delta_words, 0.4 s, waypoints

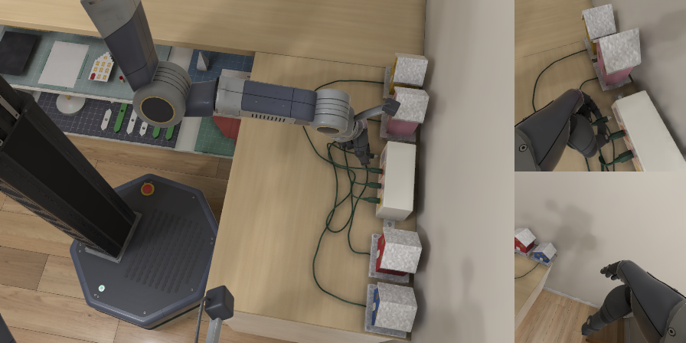R 3 639 -51, 0 100 0, 94 0 -33, 96, tips 15 -12 123, 21 106 124, 4 106 125, -13 107 122, -28 104 102. L 216 940 424, 36 81 -46, -15 -44 -88, 1, tips 18 -34 107, 19 -56 108, 7 -44 65, -10 -43 57, -21 -41 52. Base. Camera 971, -2 92 39, 100 3 0

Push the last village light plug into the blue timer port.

R tipaway 0 L right 11 near 1 tipright 1 close 1t500498499i501504498m500499499r499501500l500500500 B500500500
